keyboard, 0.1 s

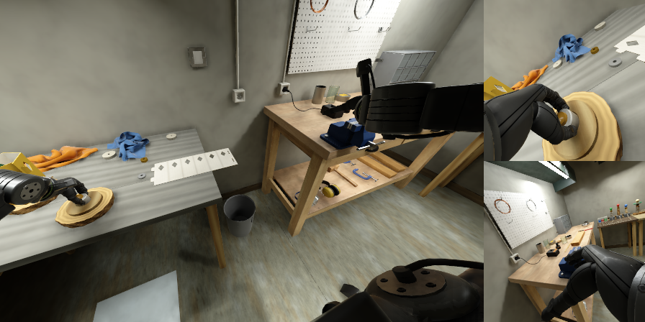R 265 157 426, -30 49 82, 92 -8 39, 81, tips 13 -10 103, 18 89 104, 3 90 105, -11 90 102, -24 88 86. L -542 438 352, 5 99 9, 50 5 -86, 30, tips 13 -19 104, 18 -60 105, 4 -64 105, -11 -59 102, -23 -58 91. Base. Head -22 38. Camera 1292, 0 62 78, 100 0 0

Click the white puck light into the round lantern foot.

L> f3 k1 j1 x15
